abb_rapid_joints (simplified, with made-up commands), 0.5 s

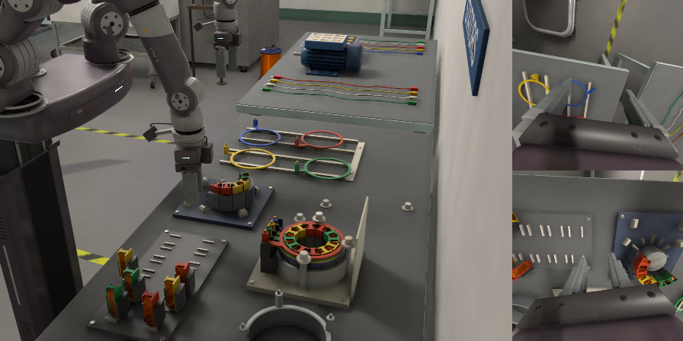R joints -7 35 27 95 1 22 -8, 444 -141 101, 1 1 -100, -23 97 1, 38. L joints 50 22 21 104 0 33 -50, 297 474 189, 0 0 -100, 0 100 0, 94. Torso joints 820. Base. Camera 893 -1087 687, -27 85 -46, 95 30 -1
T_ROB_R: MoveAbsJ [-6.7,34.6,27.0,95.5,1.3,22.3,-7.5], v10, fine, tool0;
T_ROB_R: g_MoveTo 38.2;
T_ROB_L: MoveAbsJ [50.4,22.4,21.0,104.0,0.0,32.5,-50.4], v10, fine, tool0;
T_ROB_L: g_MoveTo 94.0;
Set_torso [819.6];
Set_base [0.0,0.0,0.0];

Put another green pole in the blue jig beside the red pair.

T_ROB_R: MoveAbsJ [14.0,34.6,27.4,95.3,0.6,22.7,-65.3], v300, fine, tool0;
T_ROB_L: MoveAbsJ [50.4,22.5,21.0,104.0,-0.1,32.5,-50.4], v10, fine, tool0;
Set_base [0.2,0.2,0.0];
